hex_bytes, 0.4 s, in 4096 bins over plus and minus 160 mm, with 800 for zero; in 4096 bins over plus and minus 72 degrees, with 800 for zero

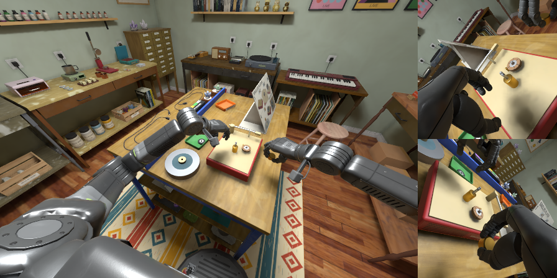R 261 452 378, 3 94 33, -58 -25 77, 18, tips 14 31 124, 23 60 124, 6 67 125, -10 43 56, -22 41 51. L 49 434 458, 10 98 20, -78 20 -59, 50, tips 15 -14 124, 24 -79 126, 6 -80 125, -10 -41 66, -22 -39 60. Base. Camera 578, 0 68 74, 100 0 0

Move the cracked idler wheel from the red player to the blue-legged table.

7FA7FA801800800800F76800800800800800800800800800800800800800800800A533F488A71886B7D07A7800800800800800800800800800800800800800800800800800800
